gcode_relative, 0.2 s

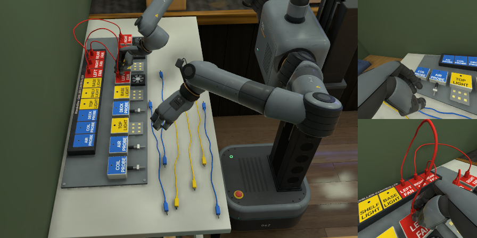R 671 -99 64, 44 41 -80, 59 -80 -9, 0, tips 15 40 123, 25 59 127, 6 43 121, -14 43 57. L 511 261 156, 24 -26 -94, -72 -70 1, 19, tips 17 -29 123, 25 -65 124, 6 -65 125, -13 -40 66. Base. Camera 506 1068 1040, -4 -67 -74, -100 6 0

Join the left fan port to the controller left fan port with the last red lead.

T1 G91 G1 X1.1 Y-1.3 Z-0.2 A-0.1 B-0.3 C8.2 S0.0
T2 G91 G1 X0.0 Y0.0 Z0.0 A0.0 B0.0 C0.0 S18.8
